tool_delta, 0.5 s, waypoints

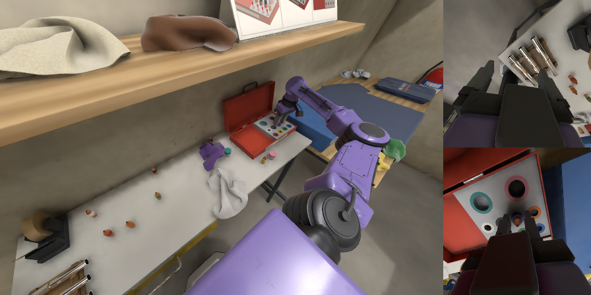R 311 506 643, -5 99 11, 88 -1 47, 31. L -465 431 -102, 1 100 0, 21 0 98, 94. Base. Head -38 48. Camera 553, 0 74 67, 100 0 0

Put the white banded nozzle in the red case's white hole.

R501500490501500499495 L501499500500500501500 B500500500 E501501
